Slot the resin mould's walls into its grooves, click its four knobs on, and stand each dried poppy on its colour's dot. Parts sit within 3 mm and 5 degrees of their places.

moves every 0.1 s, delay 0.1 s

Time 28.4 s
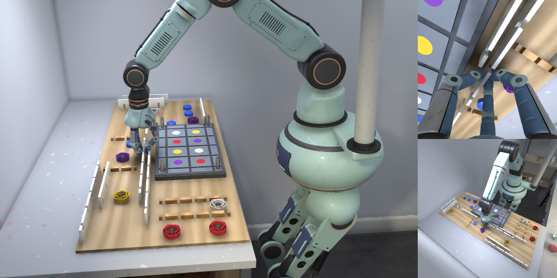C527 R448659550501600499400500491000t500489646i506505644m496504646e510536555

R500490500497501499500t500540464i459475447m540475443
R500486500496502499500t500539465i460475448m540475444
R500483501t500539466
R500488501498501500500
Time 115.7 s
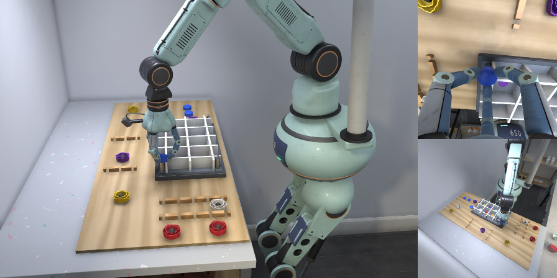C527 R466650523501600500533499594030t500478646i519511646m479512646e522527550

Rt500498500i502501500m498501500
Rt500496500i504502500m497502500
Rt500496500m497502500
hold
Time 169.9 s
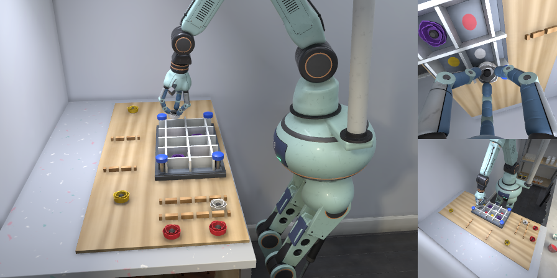C527 R472645588486598512424481562027t500480646i520511647m481510647e534513577

R502511496
hold
R500500500
hold
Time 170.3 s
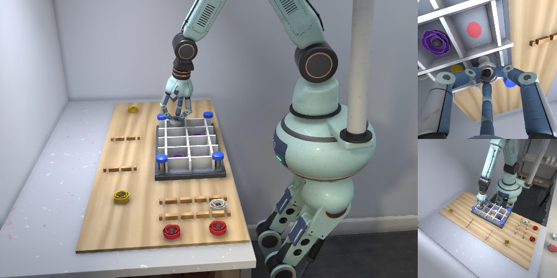C527 R473647587486598512424482562027t500480646i520511647m481510647e533514576

R500501500
R500509500
R500516500
R500516501
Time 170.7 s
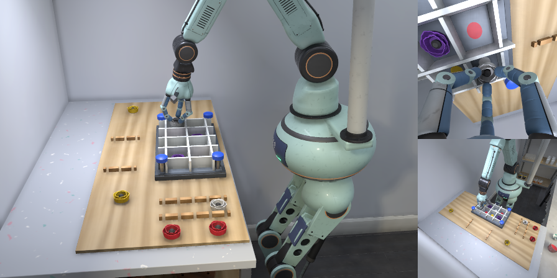C527 R473650587486598512424482562027t500480646i520511647m481510647e530516577

R500513500
R500509500
R500506500
hold
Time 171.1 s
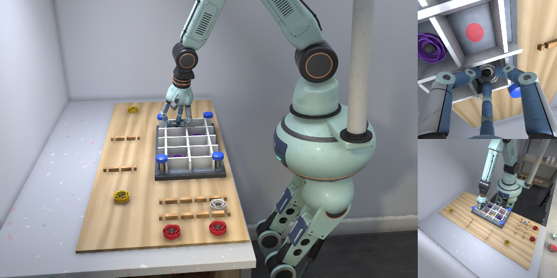C527 R473654587486598512424482562027t500480646i520511647m481510647e527518577

hold
hold
hold
Rt500502499i496498498m504498498
Rt500499500i499500499m501500499
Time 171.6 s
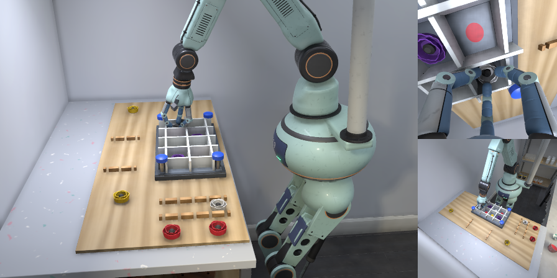C527 R473655587486598512424482562027t500479646i520511646m481510647e527518577

Rt500496501i501501500m499502500
Ri502501500m498502500
hold
Rt500498500
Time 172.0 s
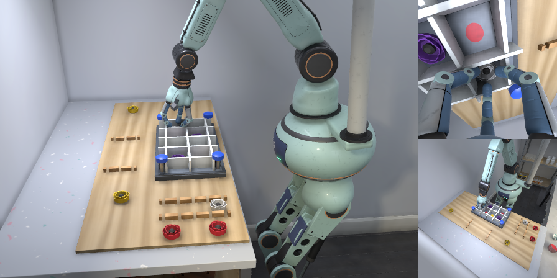C527 R473654587486598512424482562031t500477647i521512646m480512647e527518577

Rt500498500
hold
Rt500498500
hold
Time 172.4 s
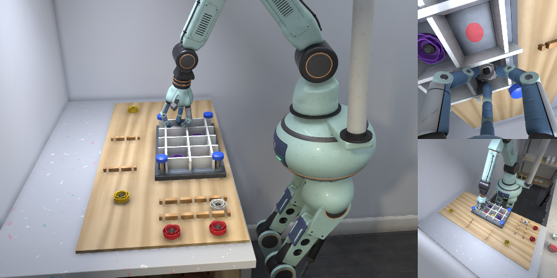C527 R473654587486598512424482562032t500476646i521512646m479512646e527518577

hold
R497488504t500495500i503502500m496503500
R492476509t500494500m495503500
R483474521499500499500t500498500m497502500
R474479532498500497500m499500500
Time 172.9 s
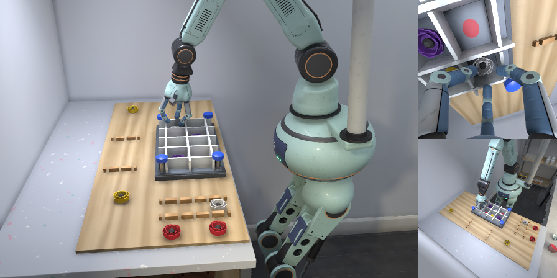C527 R470648590486598512424482562040t500471646i523513646m476514646e530516579

R469488538498500497500
R467495541498499497500
R467499541498499497500t500501500m501500500
R467499541498500497500
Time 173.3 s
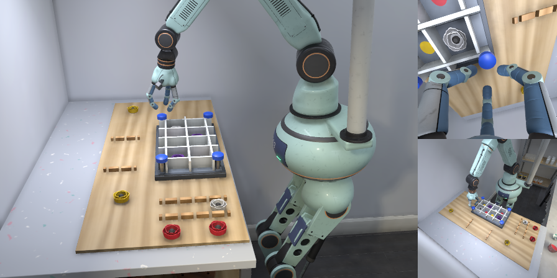C527 R455643609492599507423489562040t500472646i524514646m476514646e523523588

R467500540498500498500
R467501541498500498500
R467501542498499498500
R467501541498499498500
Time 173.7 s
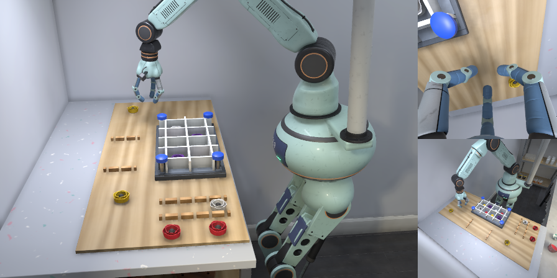C527 R441643627496600503422495562039t500473646i524514646m476514646e513536598

R467505540498500498500
R468511539499500498500
R472521533499499498500
R479528525
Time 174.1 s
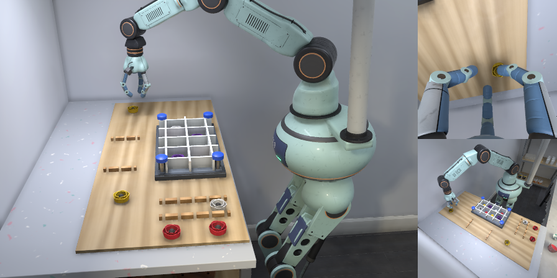C527 R429647642500600500422500562039t500473646i524514646m476514646e503559609

R487528515500500500500
R495522506
R498512501
R499503500
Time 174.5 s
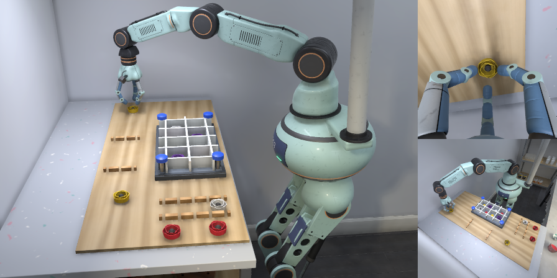C527 R425658647501600500421501562039t500473646i524514646m476514646e500572612

hold
hold
R500507500
R500512500
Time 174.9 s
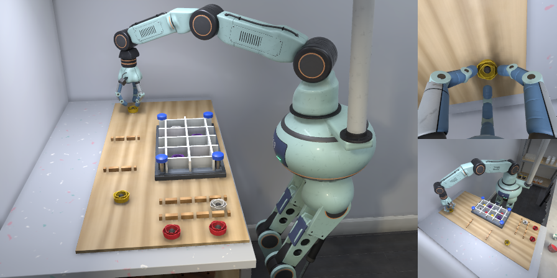C527 R424658647501600500421501562039t500473646i524514646m476514646e500572612

R500510500t500504500i496498500m504497500
R500502500500500501500
R500500500t500504500i496498500
Rt500501500i498499499m502499499
